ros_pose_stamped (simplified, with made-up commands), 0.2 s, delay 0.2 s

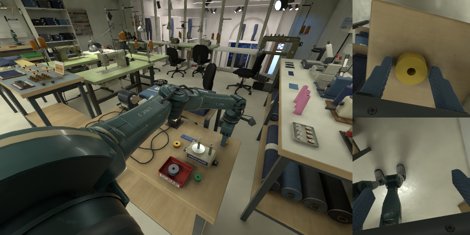R 378 -332 181, 0 0 -100, 0 -100 0, 110. L 620 209 19, -1 1 -100, -98 -18 1, 53. Base. Head 42 35. Camera 95 59 499, 61 55 -57, 67 -74 0
right_pose: {position: {x: 0.3784, y: -0.3322, z: 0.1810}, orientation: {x: 1.000, y: 0.000, z: 0.000, w: 0.000}}
right_gripper: {position: 0.1100}
left_pose: {position: {x: 0.6202, y: 0.2094, z: 0.0188}, orientation: {x: -0.767, y: 0.641, z: 0.006, w: 0.001}}
left_gripper: {position: 0.0532}
base: {forward: 0.0000, left: 0.0000, turn_left: 0.000}
head: {pan: 0.733, tilt: 0.611}

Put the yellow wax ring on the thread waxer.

left_pose: {position: {x: 0.6199, y: 0.2092, z: 0.0168}, orientation: {x: -0.767, y: 0.642, z: 0.005, w: 0.001}}
left_gripper: {position: 0.0419}
